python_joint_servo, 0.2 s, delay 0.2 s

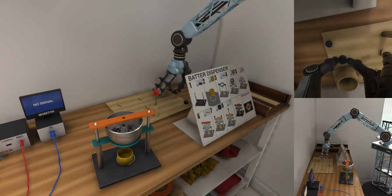R joints 60 56 30 85 -35 47 -61, 642 -501 92, 1 -1 -100, 72 69 0, 21, tips 0 -24 175, 30 117 164, 0 20 177, -30 116 164. Torso joints 546. Camera 465 406 520, 32 -82 -47, -93 -37 2
arm.servo_j([1.046, 0.982, 0.527, 1.489, -0.603, 0.821, -1.064])
arm.gripper.move(0.021)
arm.move_thumb(0.000, -0.024, 0.175)
arm.move_index(0.030, 0.117, 0.164)
arm.move_middle(0.000, 0.020, 0.177)
arm.move_ring(-0.030, 0.116, 0.164)
torso.move(0.546)

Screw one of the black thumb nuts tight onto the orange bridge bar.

arm.servo_j([1.098, 0.877, 0.667, 1.536, -0.627, 0.955, -1.337])
arm.gripper.move(0.007)
arm.move_thumb(0.000, -0.010, 0.171)
arm.move_index(0.030, 0.104, 0.172)
arm.move_middle(0.000, 0.001, 0.170)
arm.move_ring(-0.030, 0.103, 0.172)
